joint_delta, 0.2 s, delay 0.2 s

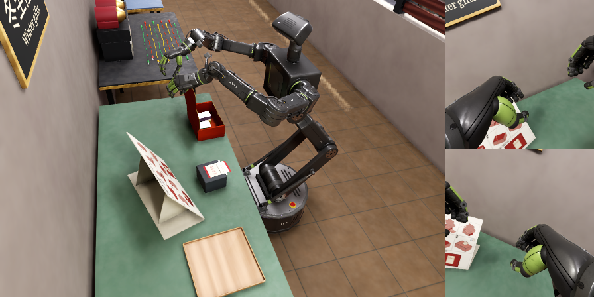R joints 93 33 -63 92 55 -72 60, 622 -89 388, 32 32 -89, 94 -1 34, 31, tips 15 24 124, 21 69 125, 4 69 125, -13 70 121, -27 72 109. L joints 110 37 -88 93 66 -57 69, 618 79 392, 32 -35 -88, -94 1 -35, 30, tips 15 -24 124, 21 -70 125, 4 -69 125, -12 -70 121, -27 -72 109. Torso joints 381. Base. Camera 782 1304 1198, -22 -70 -68, -96 28 3

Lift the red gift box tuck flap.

R499496498494499502499501t500500500i500500500m500500500r500500500l500500500 L498500500495502503496501t500500500i500500500m500499500r500500500l500500500 B430413512
